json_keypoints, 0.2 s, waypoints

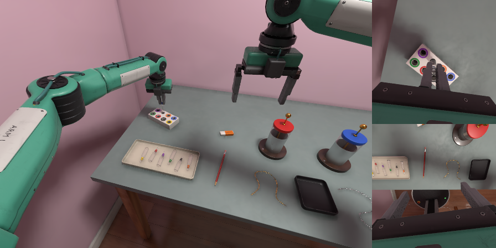R 542 -147 326, 0 0 -100, 0 -100 0, 110. L 839 185 99, 19 -1 -98, 0 -100 1, 9. Camera 141 7 573, 75 7 -66, 9 -100 0
{"right": {"points": [542.4, -147.1, 446.1, 542.2, -82.2, 326.0, 542.1, -212.2, 326.1]}, "left": {"points": [816.4, 185.8, 216.4, 838.6, 170.6, 98.6, 838.6, 199.2, 98.4]}}

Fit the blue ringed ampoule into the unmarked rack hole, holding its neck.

{"right": {"points": [542.0, -147.1, 446.2, 541.9, -82.1, 326.1, 541.9, -212.1, 326.2]}, "left": {"points": [816.9, 186.1, 211.0, 839.2, 171.3, 93.2, 839.2, 199.1, 93.0]}}
